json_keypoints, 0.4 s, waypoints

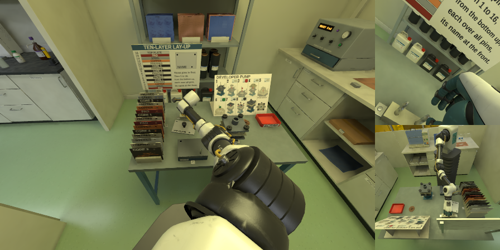R 508 -670 100, 11 -14 -98, 64 -75 18, 21, tips 15 29 124, 21 65 125, 4 64 125, -13 65 122, -28 67 109. Base. Head -52 46. Camera 43 -70 706, 43 -54 -72, -78 -62 0
{"arm": {"points": [495.0, -652.4, 217.9, 494.7, -654.4, 96.2, 520.8, -685.2, 103.5], "thumb": [15.4, 28.5, 124.1], "index": [21.0, 64.7, 125.0], "middle": [3.8, 64.4, 125.2], "ring": [-12.6, 65.3, 121.8], "little": [-27.7, 67.3, 109.2]}, "base": [0.0, 0.0, 0.000], "head": [-0.902, 0.799]}

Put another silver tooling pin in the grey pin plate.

{"arm": {"points": [496.3, -654.4, 179.1, 496.6, -655.5, 57.3, 523.4, -686.1, 64.7], "thumb": [15.3, 27.9, 124.7], "ring": [-12.6, 65.7, 121.7], "little": [-27.2, 67.0, 109.2]}, "base": [-0.1, -0.1, 0.000]}
